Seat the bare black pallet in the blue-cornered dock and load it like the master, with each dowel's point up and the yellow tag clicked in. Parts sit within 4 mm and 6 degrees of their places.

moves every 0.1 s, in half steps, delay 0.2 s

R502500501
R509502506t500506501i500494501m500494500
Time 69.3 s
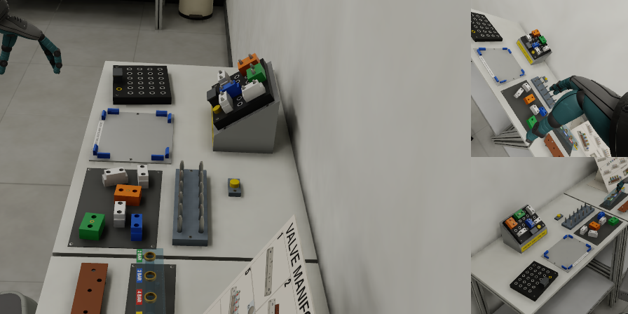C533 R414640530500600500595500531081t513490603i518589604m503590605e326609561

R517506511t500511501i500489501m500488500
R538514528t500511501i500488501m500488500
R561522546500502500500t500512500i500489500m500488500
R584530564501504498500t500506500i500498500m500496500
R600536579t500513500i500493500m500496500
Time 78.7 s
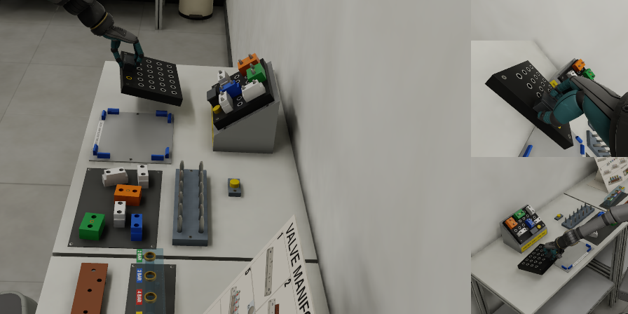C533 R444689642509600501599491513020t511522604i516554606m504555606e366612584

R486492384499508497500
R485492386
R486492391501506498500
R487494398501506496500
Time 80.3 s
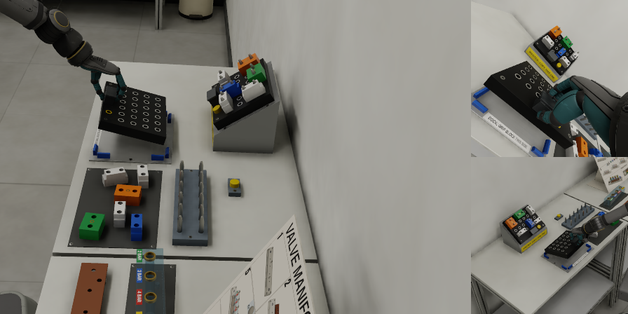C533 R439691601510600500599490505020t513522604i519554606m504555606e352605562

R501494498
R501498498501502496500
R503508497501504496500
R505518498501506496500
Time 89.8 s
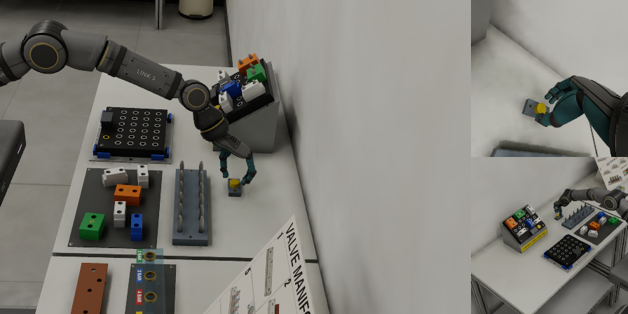C533 R518711553500600500595500470032t513517605i517562605m503562606e418640553

hold
hold
Rt500503500i500498500m500496500
Rt500506500i500496500m500494500
Ri500496500
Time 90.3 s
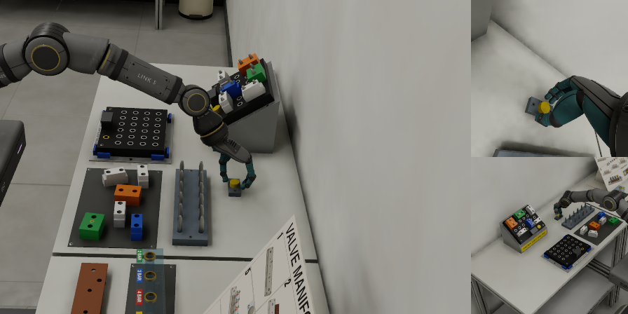C533 R518714552500600500595500470032t513517605i517562605m503562606e418641554

Rt500505500i500496500m500494500
Rt500505500i500496500m500494500
Ri501496500m500494500
Ri501496500
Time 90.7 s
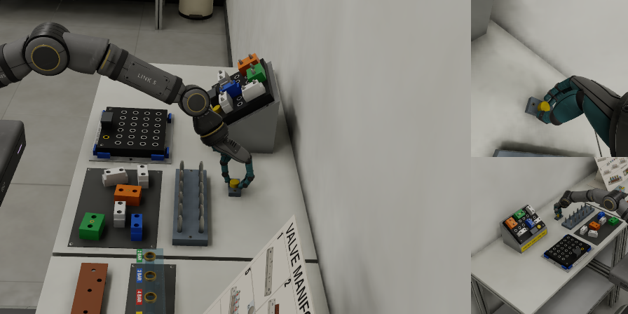C533 R518714552500600500595500470022t513523605i517558605m503556606e418641554

Rt500500499i500496500m500499499
Ri500495500
Rt500505499i500499500m500497499
Rt501513497i500496498m500494498
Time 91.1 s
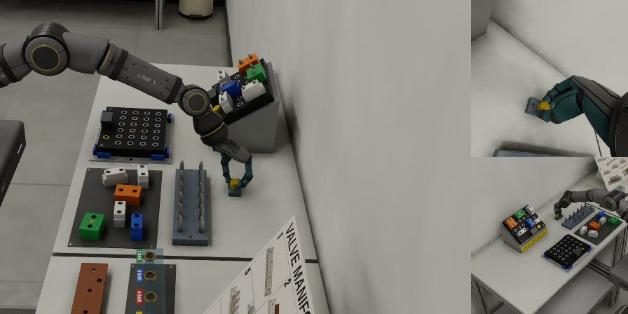C533 R518713552500600500595500470017t513524605i518553605m503552606e418641554

Rt501517495i499493497m500493498
R500498500
R500486500
R497474501i500492497m501493497
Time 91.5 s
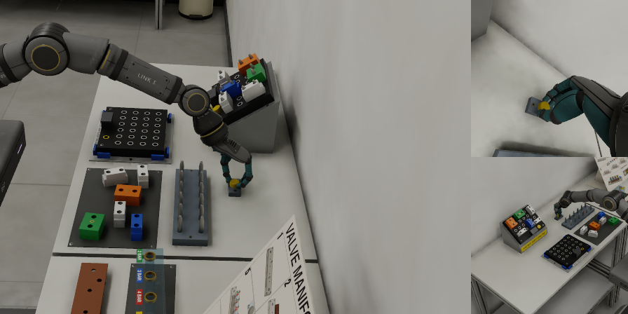C533 R518714552500600500595500470014t513526604i518553605m503552606e418641554

R482458512502500501500t500514496
R459452527504500501500
R429454547505500504500
R404462563509500506500t500515495
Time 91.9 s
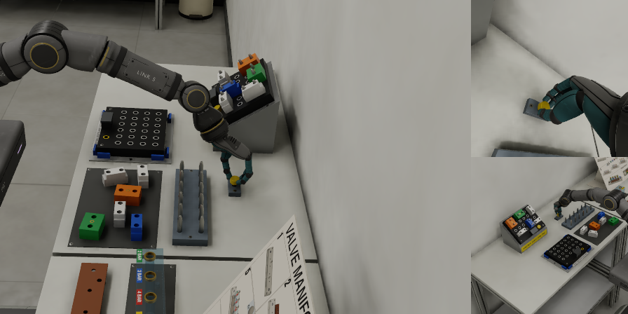C533 R517711553500600500595501470014t513526604i518553605m503552606e417639554

R387474573510500508500t501517494i499491497m501492497
R376482578512500509500t501519493i499489496
R371490575512500509500
R368494572512500509500m501491496
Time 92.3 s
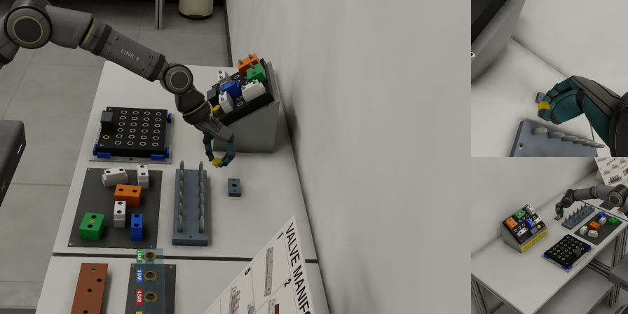C533 R505704562498600504595503470014t513526604i518552605m503552606e408626557

R366498567511500511500
R365500562511500511500
R366502554509500510500
R371502547510500508500
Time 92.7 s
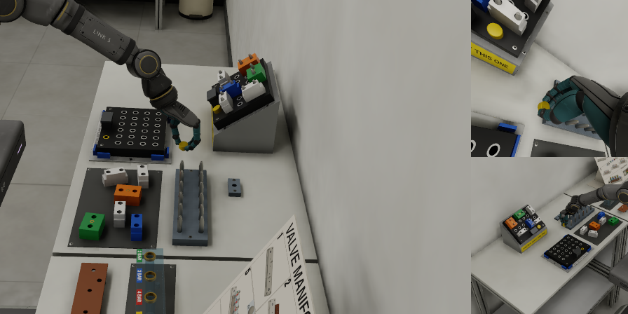C533 R484703573494599510595509470013t513526604i518552605m504552606e394616560

R376502541510500508500
R383502535510500508500
R389504531507500509500
R396504527507498509500
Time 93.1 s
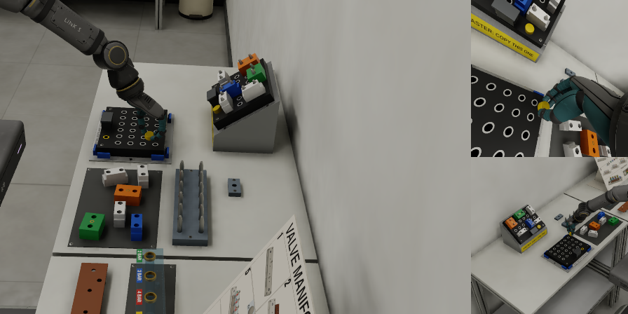C533 R464703581490598515595514471013t513526604i518552605m504552606e381609559

R407506523506500507500
R422508518506500507500
R445514513
R469518507
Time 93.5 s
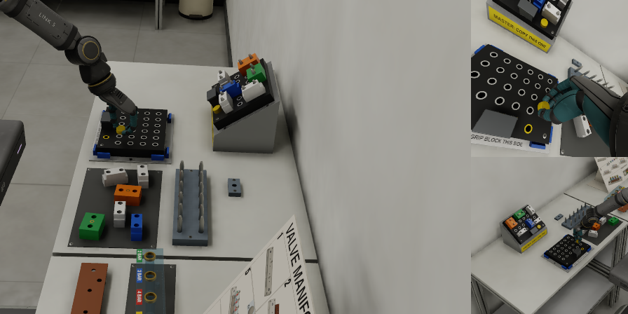C533 R447704586486597519594519472013t513526604i518552605m504552606e370606556

R488516504
hold
hold
R501502498
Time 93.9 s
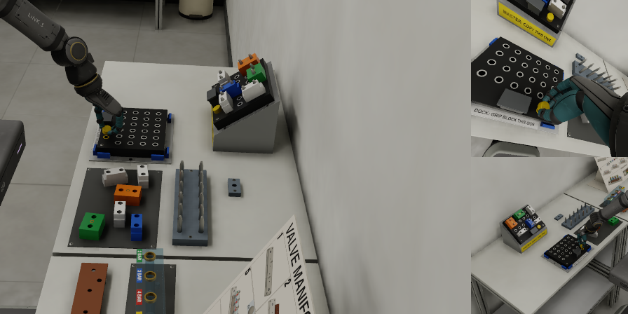C533 R439706588485597520594521472013t513526604i518552605m504552606e368606555

hold
R501500498
R501500498
R502502494
R501504492
R504506491
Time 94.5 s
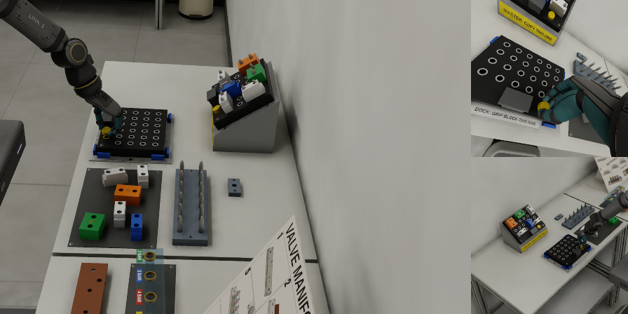C533 R439707588484597520594521472013t513526604i518552605m504552606e368606555

R503506493
R501506496491500494500
R497506501482500486500
R493504508472500478500
